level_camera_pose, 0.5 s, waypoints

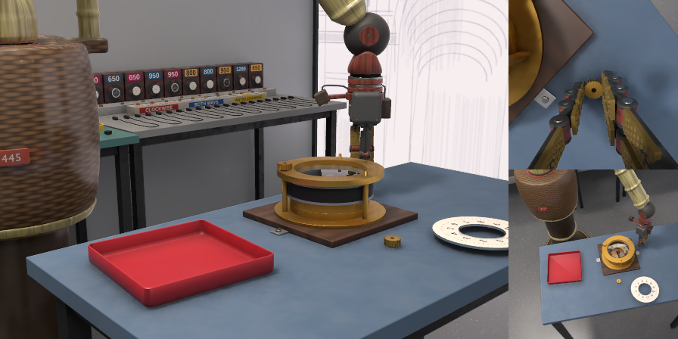R 203 310 1178, 0 100 0, 5 0 100, 22. Camera 334, 0 23 97, 100 1 0
R551578544500600500505500600022

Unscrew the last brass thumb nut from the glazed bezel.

R551578544500600500505500600034
